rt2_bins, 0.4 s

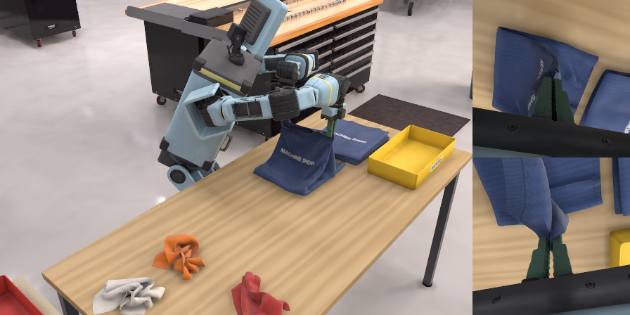R 516 -146 218, -5 -6 -100, 52 85 -8, 7. L 315 -32 222, -3 -5 -100, 52 85 -6, 2. Base. Camera 491 -1920 1138, -17 84 -51, 98 19 -2

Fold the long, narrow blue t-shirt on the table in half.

0 141 149 100 119 132 128 239 140 149 100 119 133 128 254 128 128 128
